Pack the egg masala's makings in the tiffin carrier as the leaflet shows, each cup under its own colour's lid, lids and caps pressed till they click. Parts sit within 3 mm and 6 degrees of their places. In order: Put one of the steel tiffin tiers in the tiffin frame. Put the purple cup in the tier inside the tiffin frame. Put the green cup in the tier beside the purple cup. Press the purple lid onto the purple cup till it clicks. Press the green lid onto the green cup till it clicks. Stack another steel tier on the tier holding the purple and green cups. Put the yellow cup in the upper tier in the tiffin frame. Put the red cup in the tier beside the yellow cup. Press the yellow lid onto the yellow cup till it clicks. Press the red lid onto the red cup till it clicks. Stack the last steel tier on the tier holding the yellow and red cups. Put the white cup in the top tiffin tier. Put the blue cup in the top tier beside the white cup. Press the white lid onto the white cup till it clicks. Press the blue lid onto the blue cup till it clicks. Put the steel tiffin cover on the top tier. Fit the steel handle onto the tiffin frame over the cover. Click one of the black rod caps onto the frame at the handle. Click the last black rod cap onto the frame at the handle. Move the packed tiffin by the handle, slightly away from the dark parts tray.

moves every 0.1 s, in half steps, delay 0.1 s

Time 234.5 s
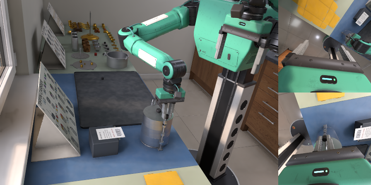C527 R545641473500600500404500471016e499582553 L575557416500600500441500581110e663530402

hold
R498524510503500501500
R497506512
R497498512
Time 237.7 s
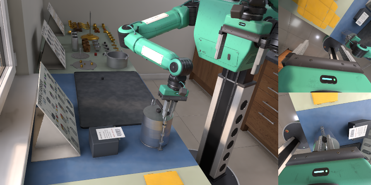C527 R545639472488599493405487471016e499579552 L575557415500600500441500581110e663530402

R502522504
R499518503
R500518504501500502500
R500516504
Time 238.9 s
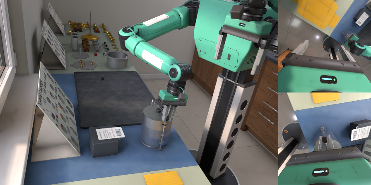C527 R545644472488599494405487471016e500581552 L575557415500600500441500581110e663530402

hold
R499498503500500500517
hold
hold
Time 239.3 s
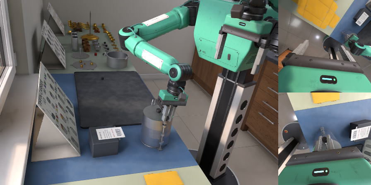C527 R545643472488599493405487471026e500581552 L575557415500600500441500581110e663530402

R500498504
R502496504501500497500
R504482505507500486500
R504466509512500477500
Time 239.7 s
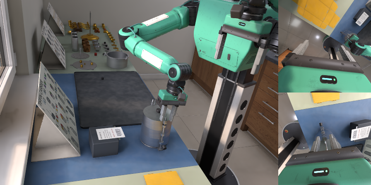C527 R545643472490599495405489471033e500581552 L575557415500600500441500581110e663530402

R496446526510500483500
R482434545503500492500
R465446571
R453470596
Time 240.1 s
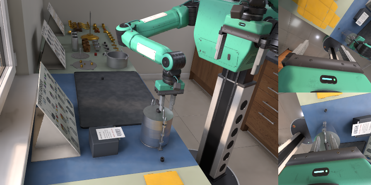C527 R543632478500600500404500470033e496578557 L575557415500600500441500581110e663530402

R449488606
R447496607
R447504607
R447508607501500502500
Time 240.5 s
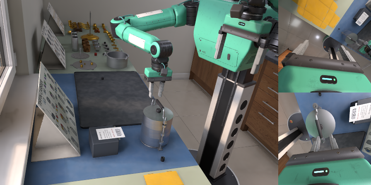C527 R532630500500600500404500471033e488575578 L575557415500600500441500581110e663530402

R449510606
R448512609e493484622
R447514607
R447516607
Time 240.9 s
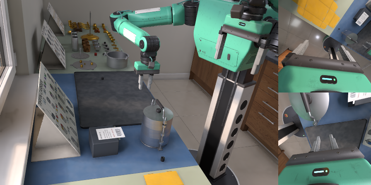C527 R521632522500600500404500470033e484573604 L575557415500600500441500581110e663530402

R449520606
R447520607
R448520604
R449522606501500502500
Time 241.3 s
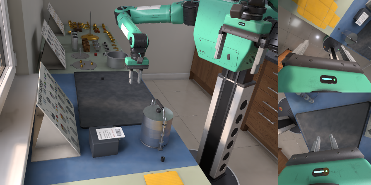C527 R510636544501600500404500470033e488570631 L575557415500600500441500581110e663530402

R451524605e544468603
R450522603
R448520602
R450522603
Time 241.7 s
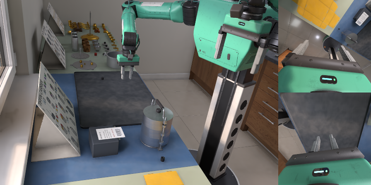C527 R499641566500600500404500470033e498564654 L575557416500600500441500581110e663530402

R450522603
R451522605
R451520605
R450520603
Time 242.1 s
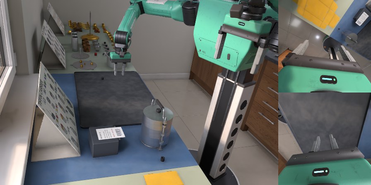C527 R489646588500600499404500470033e510558670 L575557416500600500441500581110e663530402

R450520603
R450522603
R452522603
R452522603
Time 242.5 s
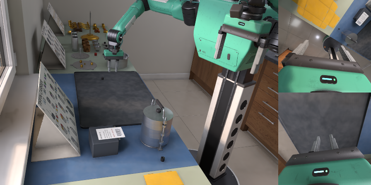C527 R478651610501600499404500471033e520553679 L575557416500600500441500581110e663530402

R452524603
R453528600
R454538597
R456546592
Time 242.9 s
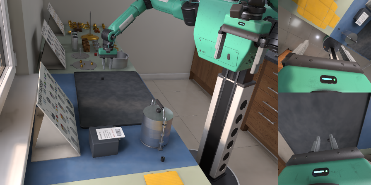C527 R467658631501600499404501471033e524550683 L575557416500600500441500581110e663530402

R465556576
R473560559
R484552535
R495536513
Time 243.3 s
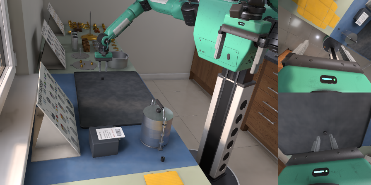C527 R460670646501600500404501471033e521553680 L575557416500600500441500581110e663530402

R502518504
R503504501501500502500
R503496501
hold
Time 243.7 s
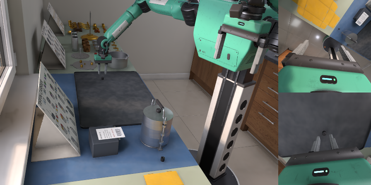C527 R459674647500600500404500471033e519555679 L575557416500600500441500581110e663530402

hold
hold
R503498497
R503496497
hold
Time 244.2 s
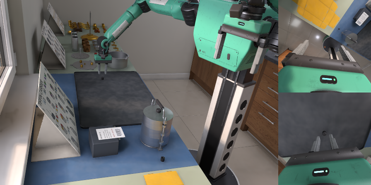C527 R459674647500600500404500471033e519555679 L575557416500600500441500581110e663530402

hold
hold
R504516498
R506536498
R504546500
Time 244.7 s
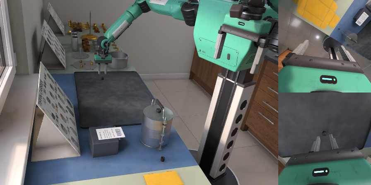C527 R459675647500600500404500471033e519555678 L575557416500600500441500581110e663530402

R502542499
R503524501
hold
R503498501
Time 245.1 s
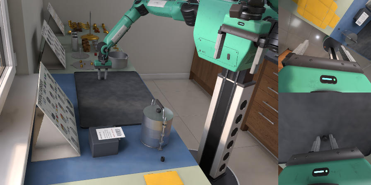C527 R460683647500600500404500470033e516560675 L574557416500600500441500581110e663530402

hold
R502498499500500500468
hold
hold
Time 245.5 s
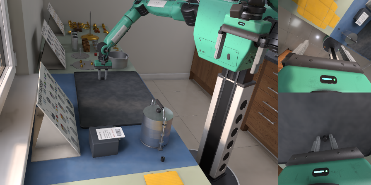C527 R460683647500600500404500471033e516560675 L575557416500600500441500581110e663530402

hold
hold
hold
R502494499
R502480499
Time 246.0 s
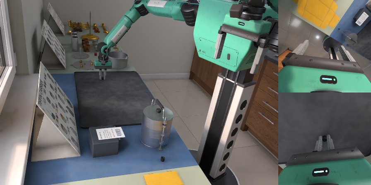C527 R460683647500600500404500471016e516560675 L575557416500600500441500581110e663530402

R502462499
R504436498
R507418491
R518408471
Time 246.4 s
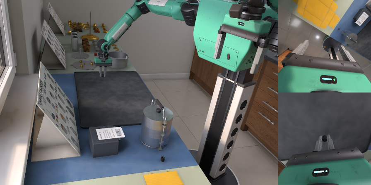C527 R460676646500600500404500471016e518556678 L574557416500600500441500581110e663530402

R528414449
R538426432
R545440420
R549452414
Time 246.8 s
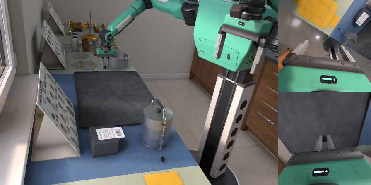C527 R465658637500600500404500471016e525549683 L575557416500600500441500581110e663530402

R549458410
R551464409
R552468407
R554470406
